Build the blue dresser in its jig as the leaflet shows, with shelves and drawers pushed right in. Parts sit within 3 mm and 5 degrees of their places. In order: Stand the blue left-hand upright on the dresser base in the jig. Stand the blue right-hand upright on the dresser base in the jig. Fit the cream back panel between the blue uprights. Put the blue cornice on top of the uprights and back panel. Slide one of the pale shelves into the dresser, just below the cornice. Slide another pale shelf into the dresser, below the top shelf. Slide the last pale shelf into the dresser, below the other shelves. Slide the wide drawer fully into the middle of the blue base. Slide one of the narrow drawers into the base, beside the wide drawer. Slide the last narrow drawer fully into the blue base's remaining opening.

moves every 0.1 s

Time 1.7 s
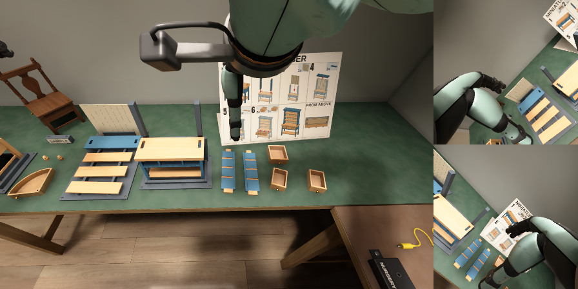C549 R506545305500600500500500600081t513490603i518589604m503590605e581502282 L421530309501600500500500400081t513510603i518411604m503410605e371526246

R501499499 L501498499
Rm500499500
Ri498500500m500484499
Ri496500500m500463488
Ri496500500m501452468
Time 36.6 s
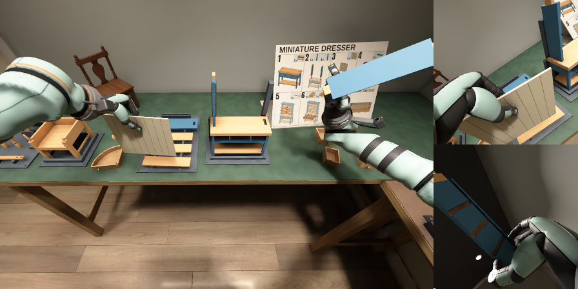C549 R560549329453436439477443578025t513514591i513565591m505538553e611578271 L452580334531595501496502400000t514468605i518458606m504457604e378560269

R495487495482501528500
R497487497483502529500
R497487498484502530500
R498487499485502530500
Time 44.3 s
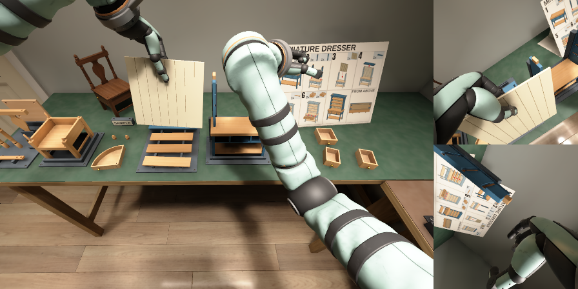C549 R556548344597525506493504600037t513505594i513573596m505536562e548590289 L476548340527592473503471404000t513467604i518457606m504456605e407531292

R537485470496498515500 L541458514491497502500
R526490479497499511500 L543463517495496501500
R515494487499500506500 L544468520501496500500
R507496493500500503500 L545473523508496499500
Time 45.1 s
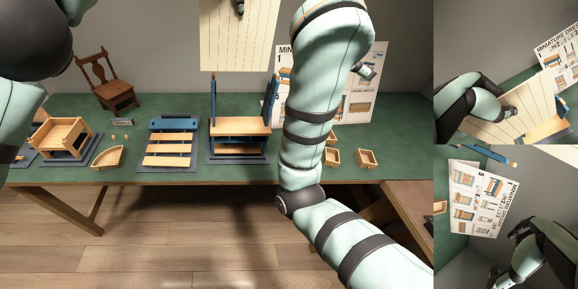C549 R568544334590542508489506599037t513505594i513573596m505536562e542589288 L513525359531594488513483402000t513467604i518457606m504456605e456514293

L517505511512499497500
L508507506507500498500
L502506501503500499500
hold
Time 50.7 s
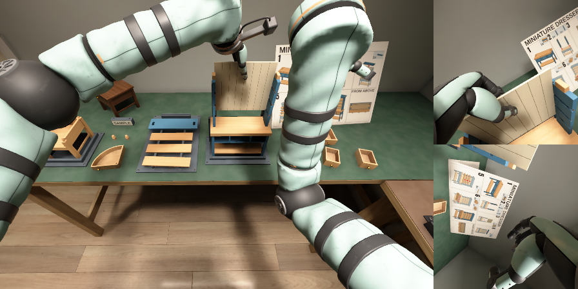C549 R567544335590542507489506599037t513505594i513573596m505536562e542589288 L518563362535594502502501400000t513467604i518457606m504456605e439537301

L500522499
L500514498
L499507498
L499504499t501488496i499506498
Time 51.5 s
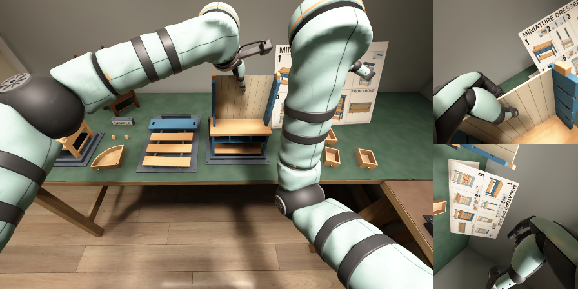C549 R567544335590542507489506599037t513505594i513573596m505536562e542589288 L518570362535594501502501400002t513470605i518456606m504455605e438542302

Lt500501500i500496501m500497500
Lt500505499i500493500m500494500
Lt500508500i500487500m500491501
Lt500506500i500490500
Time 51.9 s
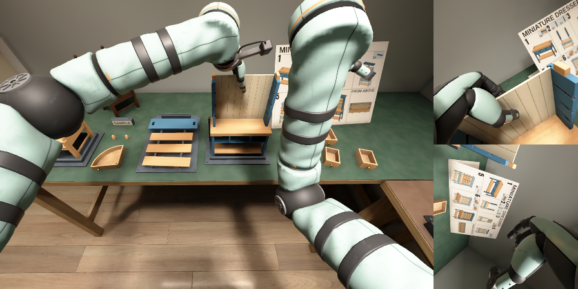C549 R567544335590542507489506599037t513505594i513573596m505536562e542589288 L518570362535594501502501400014t513475604i518449607m504448605e438542302

Li500491499
Li500497498m500498500
hold
hold
hold
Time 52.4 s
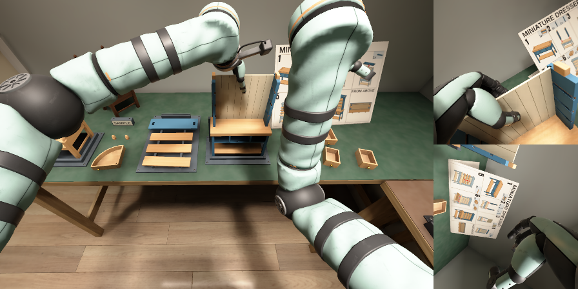C549 R567544335590542507489506599037t513505594i513573596m505536562e542589288 L518570362535594501502501400020t513477605i518444605m504445605e438542302

hold
L500493498
L500486498
L499476499
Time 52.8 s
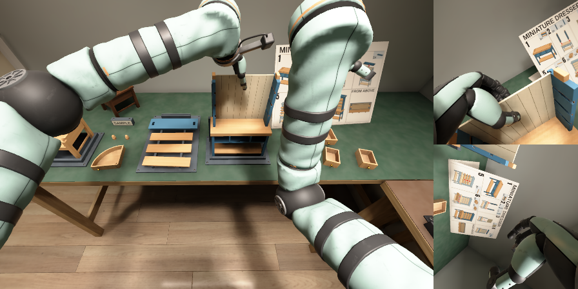C549 R567544335590542507489506599037t513505594i513573596m505536562e542589288 L518566362535594501502501400020t513477605i518444605m504445605e439541302

L498467499
L490464501500501502500
L479466505500501503500t500503500i500498500m500497500
L464474510500502505500t500508500i500492500m500491500
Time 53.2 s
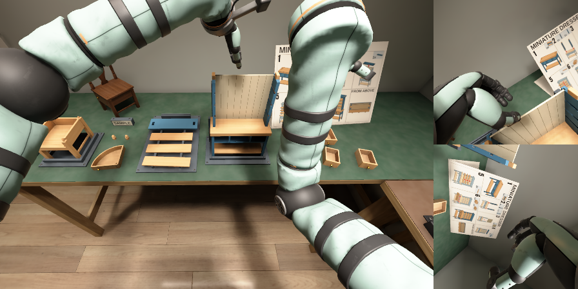C549 R567544335590542507489506599037t513505594i513573596m505536562e541589288 L511552364532595501501501400022t513478605i518443605m504443605e438533301

R499498499 L451483513500502507500t500513500i500487500m500486500
L446497515500502508500t500517500i500483500m500484500
L447510515500502508500t500517500i500484500m500484500
L452522513500501507500
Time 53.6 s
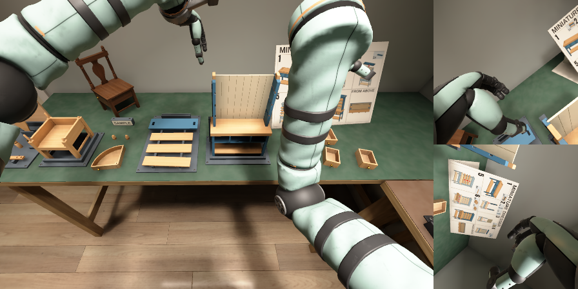C549 R567544335590542507489506599037t513505594i513573596m505536562e542589288 L488553371521598500497501400059t513496605i518424605m504425606e428533300

L457533512500500507500
L463541511500500507500
L469546510500500506500
L473550509500500506500e489523498
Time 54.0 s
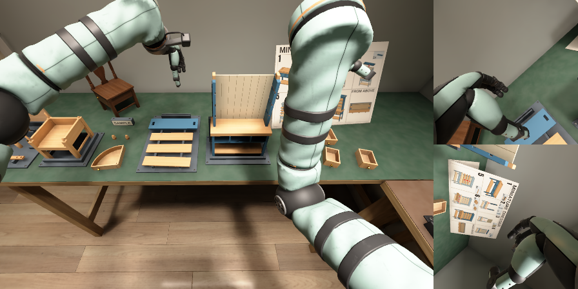C549 R567544335590542507489506599037t513505594i513573596m505536562e542589288 L472573377512599500497500400066t513500605i518422605m504421605e418543299

L476552509500499505500
L479553508501499505500
L481554508501499505500
L484552508500499505500
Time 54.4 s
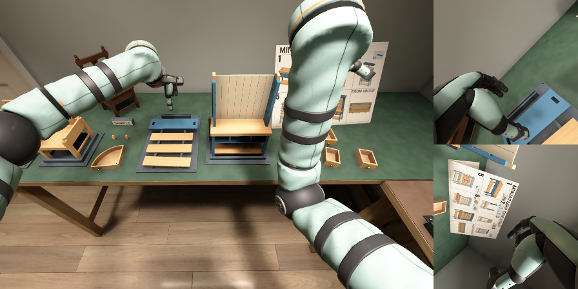C549 R567544335590542507489506599037t513505594i513573596m505536562e542589288 L462598382504600500498500400066t513500605i518421605m504421605e415554298

L486548507500499505500
L490534505
L495520502501499502500
L498508500
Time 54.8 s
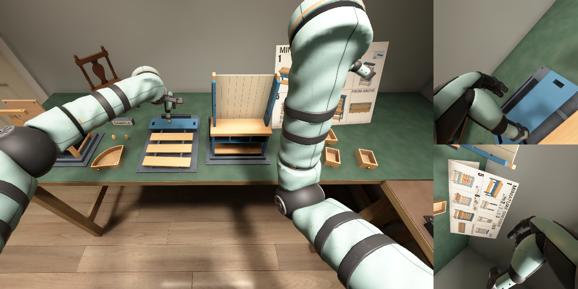C549 R567544334590542507489506599037t513505594i513573596m505536562e542589288 L458612384500600500499500400066t513500605i518421605m504421605e418562297

L500501499
L501498498500500500500
hold
L500498499
L500502499
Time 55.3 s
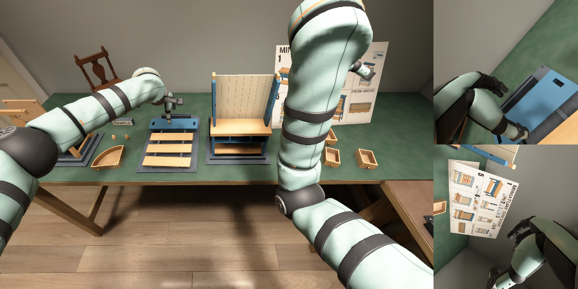C549 R567544335590542507489506599037t513505594i513573596m505536562e542589288 L458612384500600500499500400066t513500605i518421605m504421605e418563298

L501506499
L501512499
L501517498
L501517498
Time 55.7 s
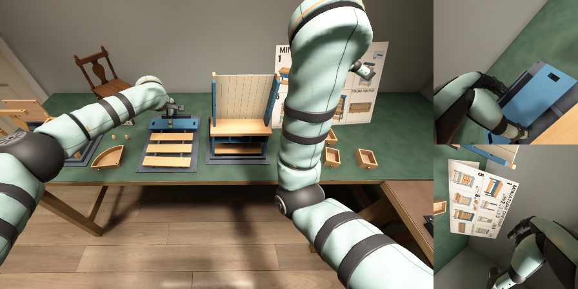C549 R567544335590542507489506599037t513505594i513573596m505536562e542589288 L459619384500600500499500400066t513500605i518421605m504421605e419565297

L501515499
L500510499
L500505498500500500500t500498500i500504500m500503500
L501502498t500496500i500506500m500505500
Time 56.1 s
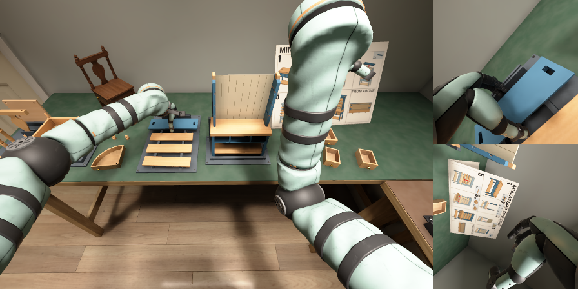C549 R567544335590542507489506599037t513505594i513573596m505536562e542589288 L458624384500600500499500400064t513500605i518423605m504423605e420568297

L501500498i500506500
Lt500496500i500506500m500505500
Lt500496500i500506500m500505500
Lt500496500i500502500m500505500
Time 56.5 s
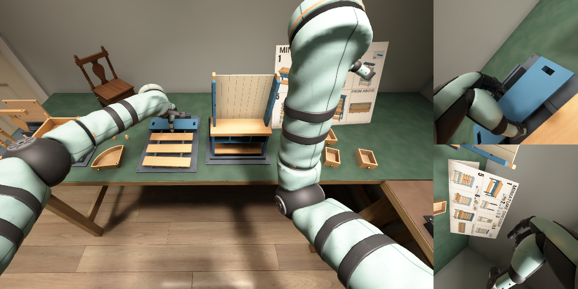C549 R567544335590542507489506599037t513505594i513573596m505536562e542589288 L459624384500600500499500400055t513497605i518429605m504428606e421569297

Lt500501500i499500500m500505500
Lt500497500i500502500m500500499
Lt500492500i500506500m500501499
hold
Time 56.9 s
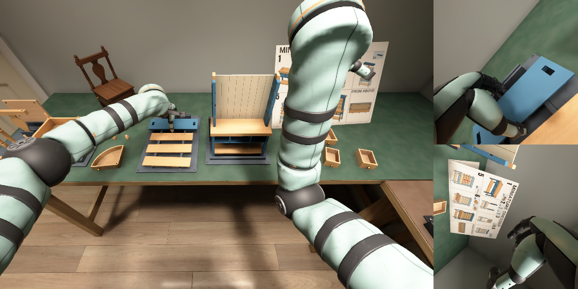C549 R567544335590542507489506599037t513505594i513573596m505536562e542589288 L459624384500600500499500400054t513496605i518430605m504429605e421569297

L501497499m500502500
Lt500493500i500505500m500503500
hold
Li499506500
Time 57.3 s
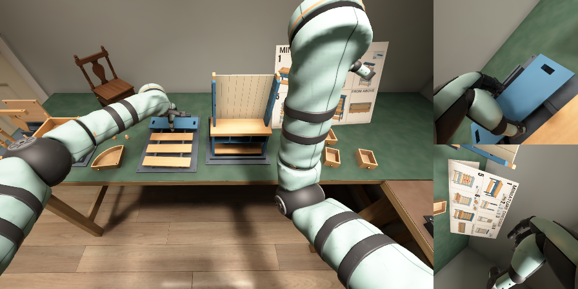C549 R567544335590542507489506599037t513505594i513573596m505536562e542589288 L459624384500600500499500400051t513494605i518431605m504431605e421568297

hold
R504498495 L501497498
R511496490499500501500 L500495498
R515495487499500502500e502499502 L500487498
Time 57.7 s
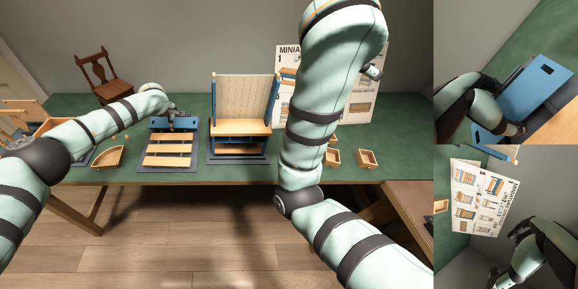C549 R570543332590543507489507599037t513505594i513573596m505536562e541589288 L459623384500600500500500400051t513495605i517431605m504431605e420568297

R516495486500500503500e505499503 L500478497499499499500e498488503
R513496489 L499466496495497495500
R506497494 L499453495490495490500
R501498497500500500500 L501445493487493487500
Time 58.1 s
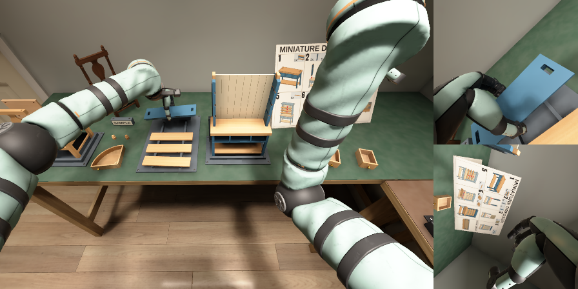C549 R574543329589545507488507599037t513505594i513573596m505536562e541588289 L459606383511599490505490401051t513495605i517431605m504431605e418561298

L503441492485491485500
L509441492484492485500
L515442491485493486500
L520443490488494489500
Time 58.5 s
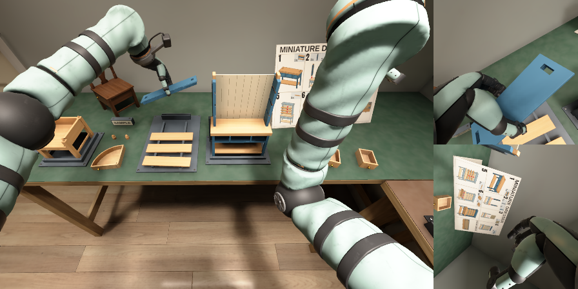C549 R574543328589545507488507599037t513505594i513573596m505536562e541588289 L464581379534590471512466407051t513495605i517431605m504431605e424548300

L525446489491495492500
L531449486
L537453484499500500500
L542459482503503504500
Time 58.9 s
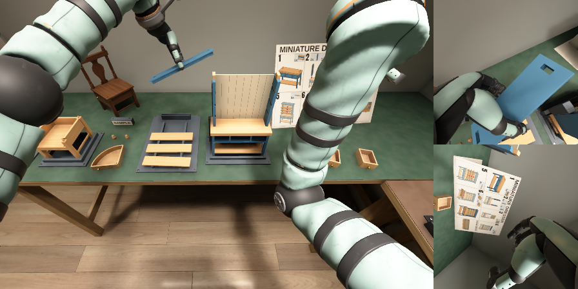C549 R574543328589545507488507599037t513505594i513573596m505536562e541588289 L479559373538587467512460409051t513495605i517431605m504431605e435536301

L548465480507505508500
L551472478510506511500e524480496
L553480476512508513500
L554487475513509514500
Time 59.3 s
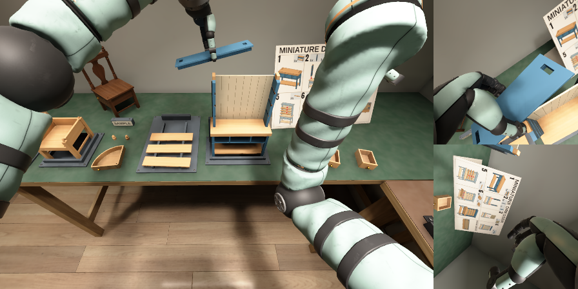C549 R574543329589545507488507599037t513505594i513573596m505536562e541589289 L501550364518596479508478403051t513495605i517431605m504431605e444527299

L551495476513508514500
L543502480511507512500
L531508486508505508500t501492500
L518510492505503505500
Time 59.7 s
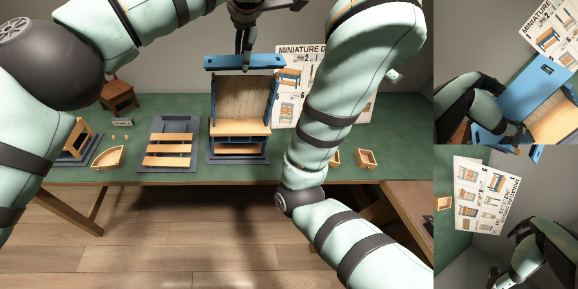C549 R574543329589545507488507599037t513505594i513573596m505536562e541589289 L517552358501600493501493400051t513495605i517431605m504431605e455525297

L507508497502502502500
L501505499
hold
hold
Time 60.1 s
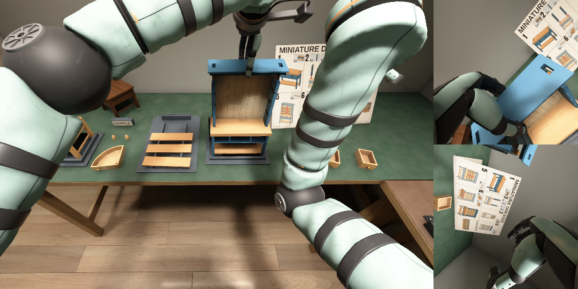C549 R574543329589545507488507599037t513505594i513573596m505536562e541589289 L519554358500600494500494400051t513495605i517431605m504431605e457527297

hold
hold
hold
L498499498
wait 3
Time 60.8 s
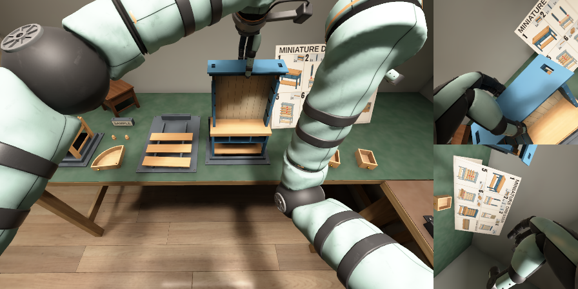C549 R574543329589545507488507599037t513505594i513573596m505536562e541589289 L518554357500600494500494400051t513495605i517431605m504431605e456527298

L499500500498499501500
L499503501496499501500
L500503499
L499503498
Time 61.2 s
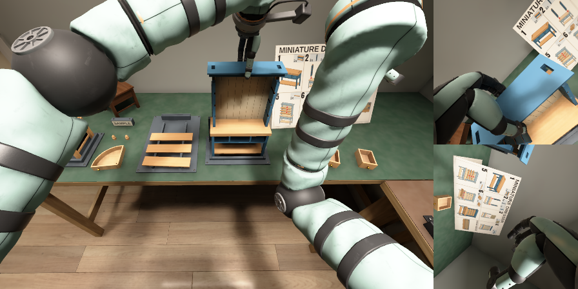C549 R574543329589545507488507599037t513505594i513573596m505536562e541589289 L518556358499600490501490400051t513495605i517431605m504431605e458527297

L499503498
L499503499
hold
L499500498
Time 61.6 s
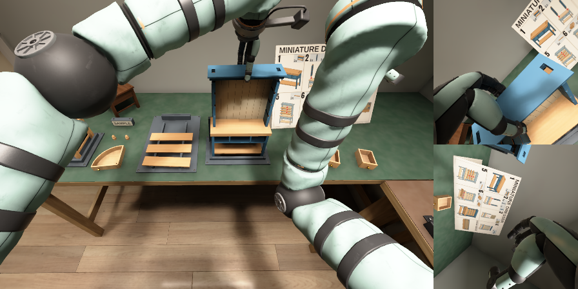C549 R574543329589545507488507599037t513505594i513573596m505536562e541589289 L518558358499600491501491400051t513495605i517431605m504431605e458528298

hold
hold
L500500498500500501500
L500501498500500502500
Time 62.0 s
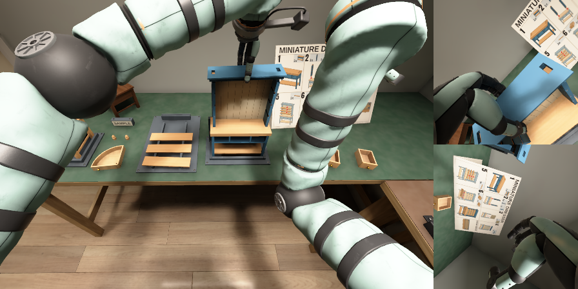C549 R574543329589545507488507599037t513505594i513573596m505536562e541589289 L518558358498600490501491400051t513495605i517431605m504431605e458529298

L500502498500500502500
L500503498500500502500t501494500i500504500
Lt500498500i500501500m500501500
L499500498t500501500i500499500m500499500
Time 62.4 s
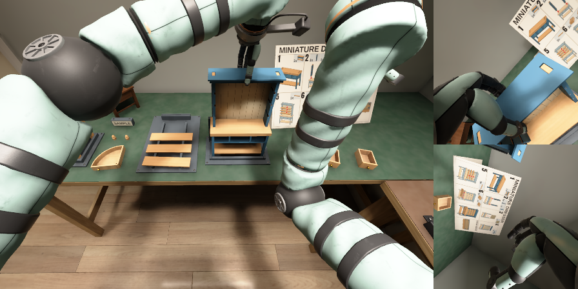C549 R574543329589545507488507599037t513505594i513573596m505536562e541589289 L518560358496599490501490400051t513495605i517431606m504431605e459529297

Lt500501500i500499500m500498500
Lt500502500i500498500m500497500
L499499499t500503500i500497500m500497500
Lt500506500i500493500m500493500
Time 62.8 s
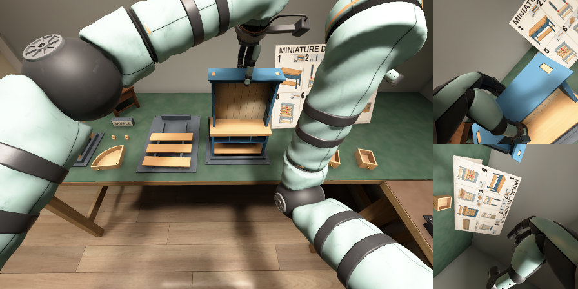C549 R574543329589545507488507599037t513505594i513573596m505536562e541589289 L518560358496599490501490400056t513497605i517429606m503428605e459529298

Lt500506500i500491500m500492500
Lt500503500
hold
hold
hold
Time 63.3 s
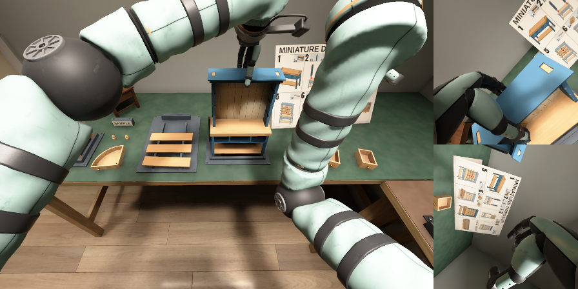C549 R574543329589545507488507599037t513505594i513573596m505536562e541589289 L518560358496599490501490400069t513502605i517420606m503420605e459529298

L499496498
L499492498
L499486498
L500480498
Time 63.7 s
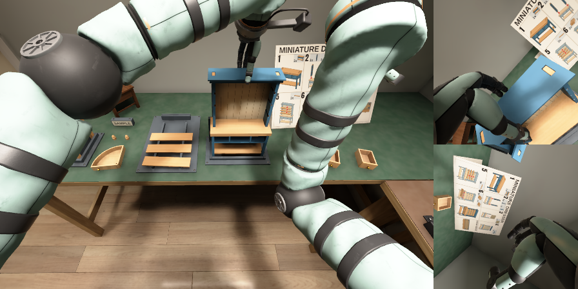C549 R574543329589545507488507599037t513505594i513573596m505536562e541589289 L518557358496599490501490400069t513502605i517420606m503420605e460528297

L499481498
L499485498
L499491498
hold
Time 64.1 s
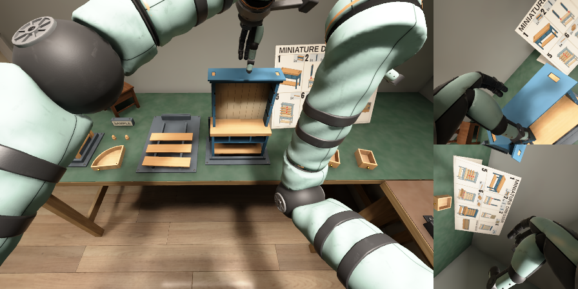C549 R574543329589545507488507599037t513505594i513573596m505536562e541589289 L518551358496599490501490400069t513502605i517420606m503420605e462525296

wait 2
Li500499500m500501500
Lt500503500i499496500m500516496
Lt500506499i497493499m500533484
Lt500508499i496493499m501539465
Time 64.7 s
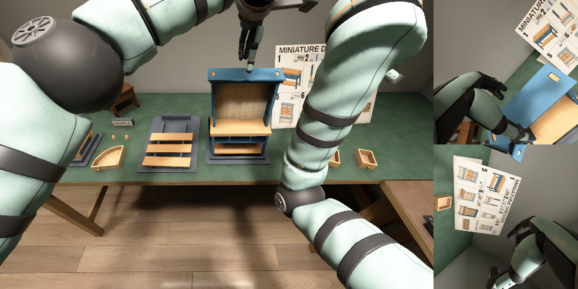C549 R574543329589545507488507599037t513505594i513573596m505536562e541589289 L518551358496599490501490400066t513504604i517416605m503436601e462525296

Li496495499m502526465
Lt500504499m501512476
hold
Lm500501494
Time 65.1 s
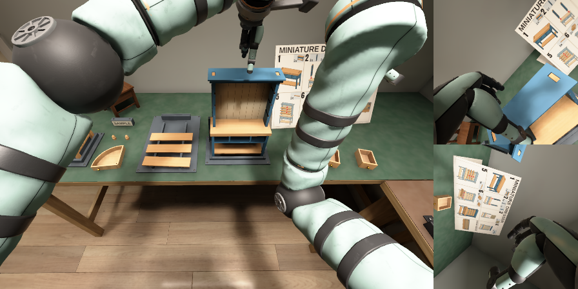C549 R574543329589545507488507599037t513505594i513573596m505536562e541589289 L518551358496599490501490400060t513510603i513411604m505463566e462525295

hold
hold
L491495496503500499500t500491500i500510499
L479492493508500497500t500487496i500516491
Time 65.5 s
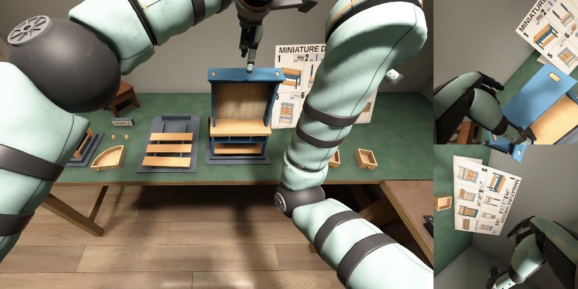C549 R574543329589545507488507599037t513505594i513573596m505536562e541589289 L517550358496600492501492400058t513509603i513414604m505463562e459525296

L462493487513500495500t500484489i500516488
L448496481516500494500t500487487i500510488e418502502
L442505476514501494500t500496498i500501500
L443514475510501496500t500499497i500500498
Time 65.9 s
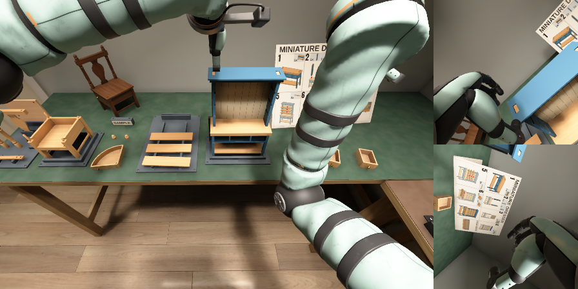C549 R574543329589545507488507599037t513505594i513573596m505536562e541588289 L497550351505599514501514401033t513492593i513430593m505463562e426525297

L448524477505501498500t500499498i500500499
L452533478500501500500t500497498i501504497m500501499
L456541482496501502500t499500499i500501499m500501500
L461546485494502503500t500500499
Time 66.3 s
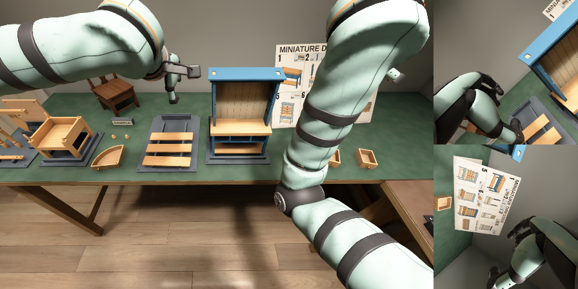C549 R574543329589545507488507599037t513505594i513573596m505536562e541588289 L476565343506598517499518402031t513491593i513432592m505463562e401534290

L466550488493502503500t500499498
L470554492492501503500
L475556495493501502500
L480557498494501502500
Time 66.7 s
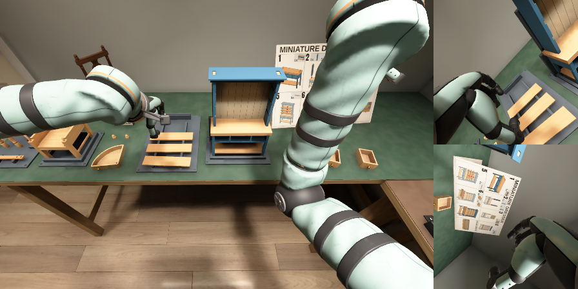C549 R574543329589545507488507599037t513505594i513573596m505536562e542588289 L462589339503600507496507400030t513490591i513431592m505464562e390546283

L484557500495501502500
L488554501496501502500
L492540501497500501500
L496524501
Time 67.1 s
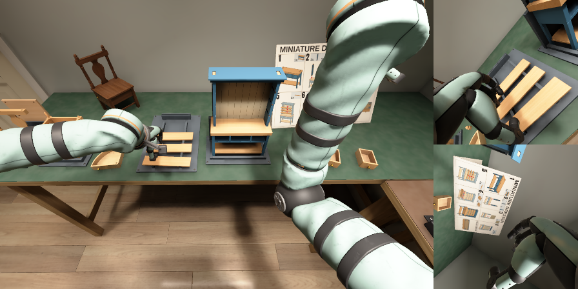C549 R574542329589545507488507599037t513505594i513573596m505536562e542588289 L456611339500600501495501400030t513490591i513431592m505464562e388557281

L498510500
L500501499
hold
hold
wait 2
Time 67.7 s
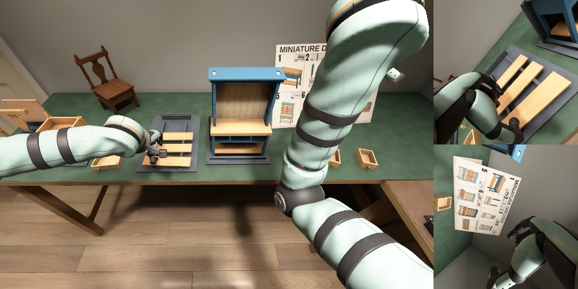C549 R574543329589545507488507599037t513505594i513573596m505536562e541588289 L455615340500600500495500400030t513490591i513431592m505464562e388559281

L502498500
hold
hold
hold
L501502499500500501500
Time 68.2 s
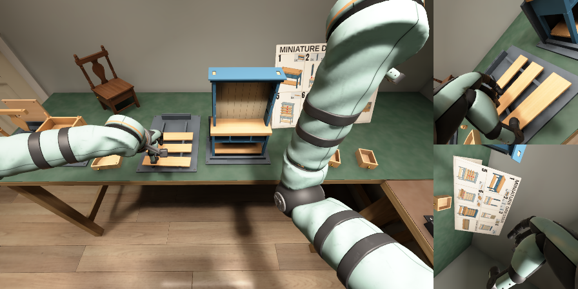C549 R574543329589545507488507599037t513505594i513573596m505536562e541588289 L455615340500600500495500400030t513490591i513431592m505464562e389559281

L501507499
L501513499
L500518499
L500518498
